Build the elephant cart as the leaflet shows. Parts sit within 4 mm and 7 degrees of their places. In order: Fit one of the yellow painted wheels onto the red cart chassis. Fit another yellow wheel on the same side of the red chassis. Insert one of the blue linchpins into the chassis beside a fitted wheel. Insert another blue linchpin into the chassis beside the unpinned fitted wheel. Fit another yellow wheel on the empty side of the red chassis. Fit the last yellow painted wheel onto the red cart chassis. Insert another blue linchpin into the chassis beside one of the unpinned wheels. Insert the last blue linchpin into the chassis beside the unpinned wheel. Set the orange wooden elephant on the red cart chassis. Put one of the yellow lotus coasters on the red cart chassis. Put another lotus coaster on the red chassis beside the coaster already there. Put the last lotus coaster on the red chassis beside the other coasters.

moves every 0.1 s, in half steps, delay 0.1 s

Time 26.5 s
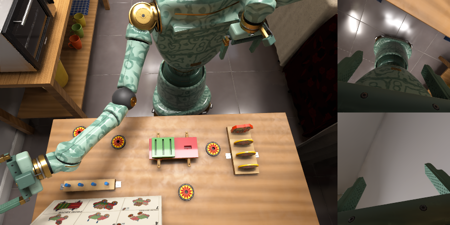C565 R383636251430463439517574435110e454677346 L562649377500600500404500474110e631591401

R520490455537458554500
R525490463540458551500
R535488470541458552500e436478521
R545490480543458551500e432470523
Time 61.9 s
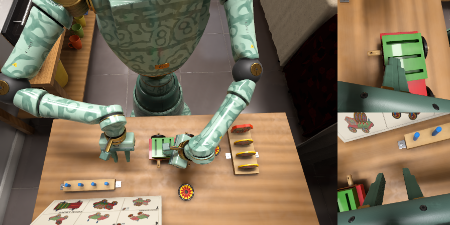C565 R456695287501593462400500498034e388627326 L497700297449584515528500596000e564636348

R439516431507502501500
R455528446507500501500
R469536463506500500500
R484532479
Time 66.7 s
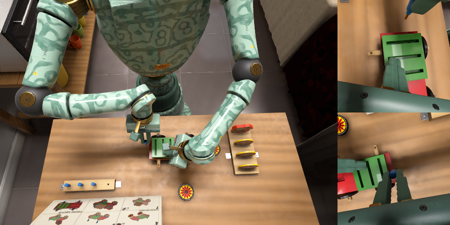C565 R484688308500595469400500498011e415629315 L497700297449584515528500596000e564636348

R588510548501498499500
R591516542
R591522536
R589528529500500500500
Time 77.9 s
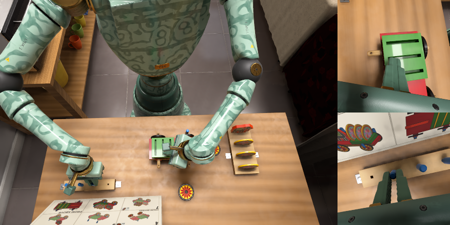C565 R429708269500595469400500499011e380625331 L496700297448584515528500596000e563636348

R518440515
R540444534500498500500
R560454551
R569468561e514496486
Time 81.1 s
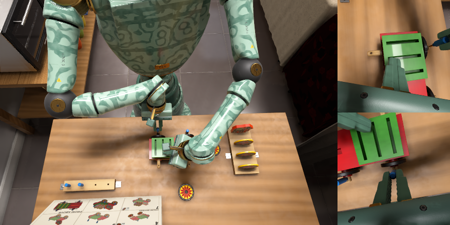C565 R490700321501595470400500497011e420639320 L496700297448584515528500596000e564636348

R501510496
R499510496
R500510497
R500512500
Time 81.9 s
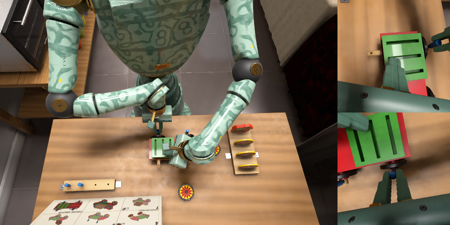C565 R490704320501595470400500497011e419642322 L496700297448584515528500596000e563636348

R500528500
R500528500
R500522500
hold
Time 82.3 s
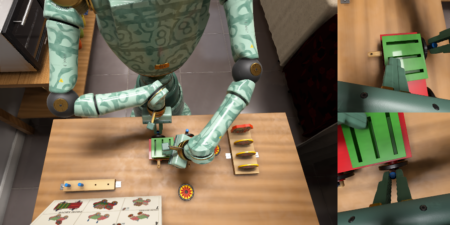C565 R490707320502595469400501497011e419643322 L496700297448584515528501596000e563636348

R500508500
R500500500
R500500500
hold
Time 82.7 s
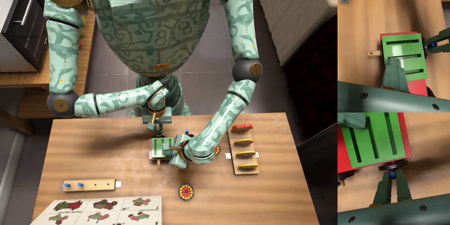C565 R490707320501595470400500497011e419643322 L496700297448584515528500596000e564636348

hold
R500498500
hold
R500496500
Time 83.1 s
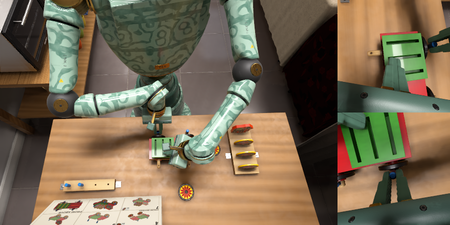C565 R490706320501595470400500497011e419643322 L496700297448584515528500596000e564636348

hold
hold
hold
hold
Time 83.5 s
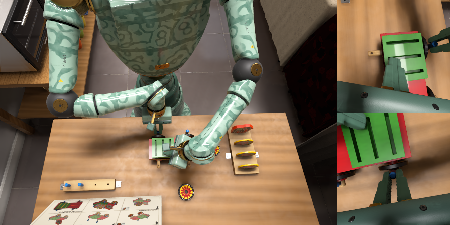C565 R490706320502595470400501497011e419642322 L496700297448584515528500596000e564636348

hold
R500500500500500500515
hold
hold
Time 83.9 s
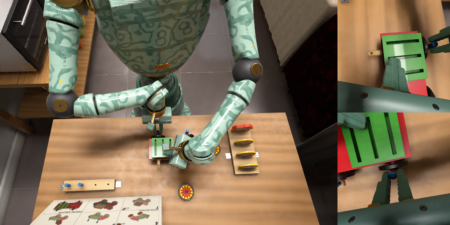C565 R490706320502595470400501497026e419642322 L496700297448584515528500596000e564636348

hold
R499490499 L503506503
R499472499e501482487 L506484500
R500452500 L513458501
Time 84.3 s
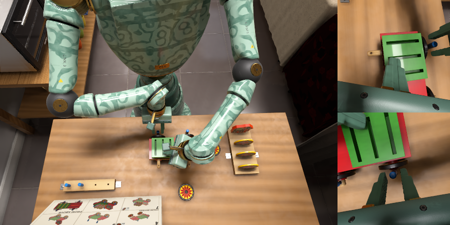C565 R490704320502596470400501497026e419641321 L497700297449585515528500596000e565636348

R501438501 L520434503
R494434486 L540436508
R480444455 L571456517
R470454434 L593472525e582478531
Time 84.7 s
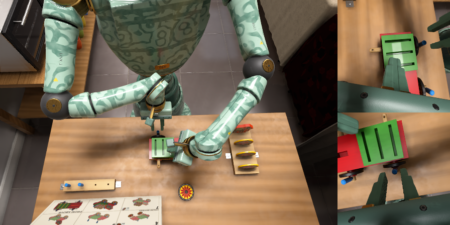C565 R489691318502595470400501497026e416633317 L504688298449585515528500596000e577630349

R467462428 L602480528
R472470438 L599482528
R477478452 L598482527
R486488472 L584484524
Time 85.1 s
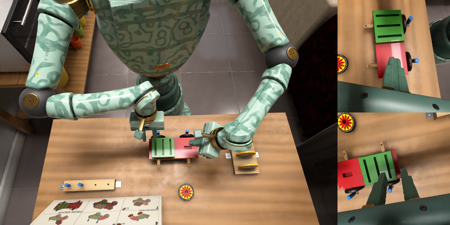C565 R482683303502596471400501497026e408626316 L526683303449585514528500596000e594627358

R493494487 L564488518
L541494513
R500500500 L517498506
hold
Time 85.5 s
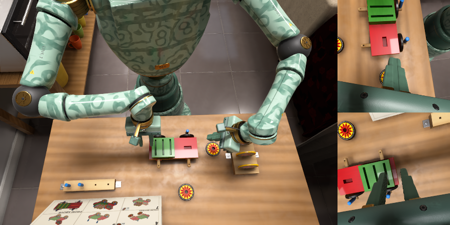C565 R481682301502596470400501497026e407626316 L538681306449585515528500596000e599625362

hold
hold
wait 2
R500500503
hold
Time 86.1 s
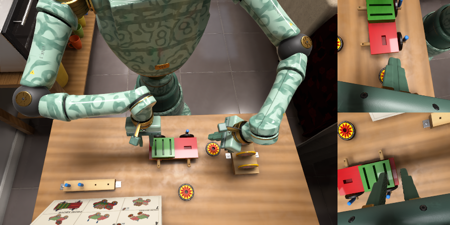C565 R481682301502595470400501497026e407626316 L538681306449585515528500596000e599625362

R500498503
hold
hold
hold
B501502508
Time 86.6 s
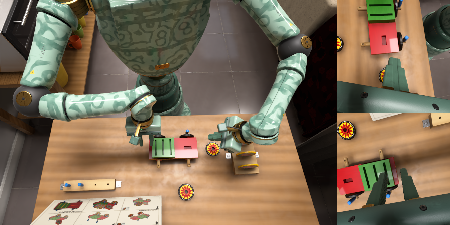C565 R481682301502595470400501497026e408626316 L538681306449585515528500596000e599625362

B504507523
B506512540
B508515553
B509518562
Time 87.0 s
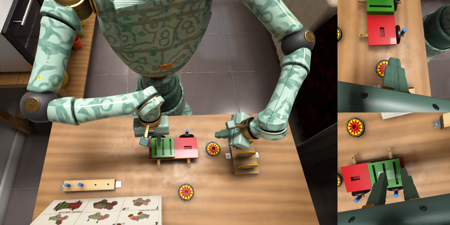C565 R494682300504595471401501488026e423626307 L551681310448585511520500598000e609625374

L499498501 B510520566
B510519563
B509517557
B507513546
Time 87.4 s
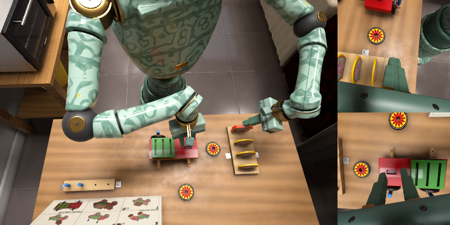C565 R526682302510595472405501469026e454626295 L579681323447585500500500600000e623625397

B504508530
B502504514
hold
hold
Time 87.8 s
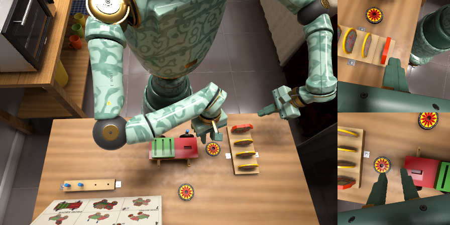C565 R537682305512595473408500462026e463626293 L589681330447585496493500600000e626625404

hold
hold
R496506487497510500540
R490514470494520497540
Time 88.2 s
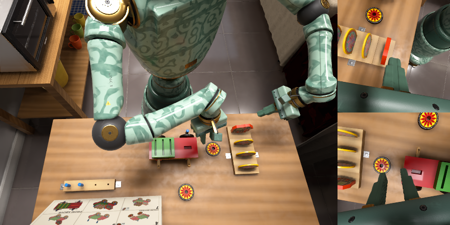C565 R537682304512595472407501463031e463626293 L589681329447585496493500600000e626625404

R487520456490528496537
R483524449489532497500 L494500500500498500500
R481524448487534499500 L475500497499492504500
R481524448487536499500 L453502493499484507500
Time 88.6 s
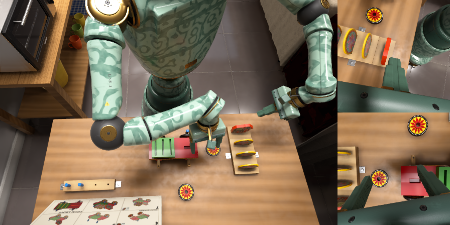C565 R534687294506593464401500484084e461628294 L588681329447585495492500600000e626626404

R481524448487536499500 L431502488499476510500
R481524448489534500500 L417502485497472514500
R480526449489534500500 L411504485494470514500
R481528451487536501500 L408504485494468514500
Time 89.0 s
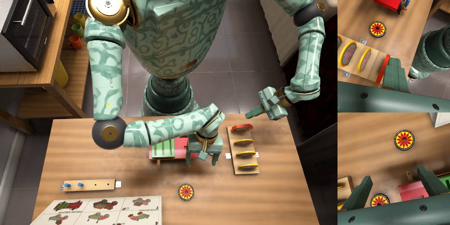C565 R529693282495589455401500511084e462630295 L572682327442580484473500596000e624631406

R481528451489536503500 L408504485494468514500
R481530453489534503500 L409504483493470513500
R481534459489534503500 L412502483492470511500
R483536463489532506500 L412504483492468511500
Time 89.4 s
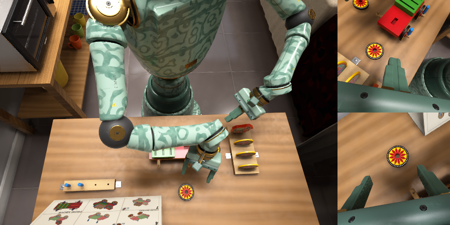C565 R526699273482586452406500535084e466632296 L554683324440573469454500589000e621636406

R486534472490528504500 L412504483492468511500
R489530483492522503500 L414504485490470510500
R491524492496514501500 L412504483489468511500
R496516496499506501500 L414506482487468510500
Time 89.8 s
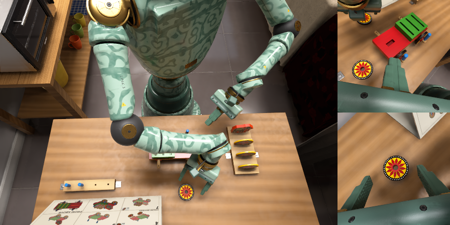C565 R522707266468581451416500554084e472636299 L535684320443566451435500576000e612647404

R499508499 L415510480489468509500
L419516479489468509500
L429524475487468507500
L436532473487472504500
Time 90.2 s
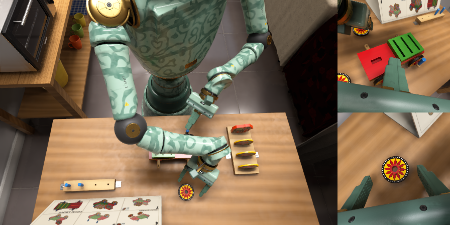C565 R522709266466581452418500557084e473638300 L514687315453555431417499556000e585667409

L456534476492480503500
L479532482496486501500
L493520490
L499508499499498499500
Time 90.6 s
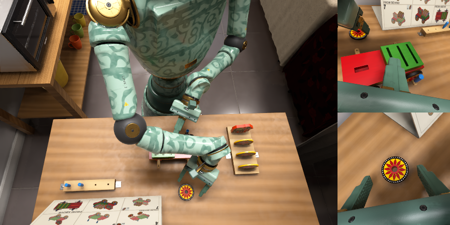C565 R522709266466581452418500557084e473638300 L506693311462550422410499544000e572671411

hold
hold
R500500500
hold
L501502501
